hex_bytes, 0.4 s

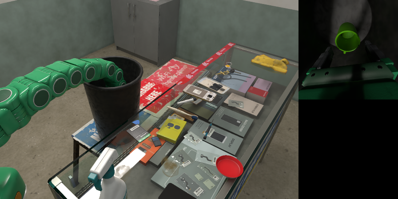R -184 919 994, -4 99 -15, 97 0 -26, 94. Camera 1577, 0 62 79, 100 0 0

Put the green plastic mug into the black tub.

76C7EC33D7F390C7BE000
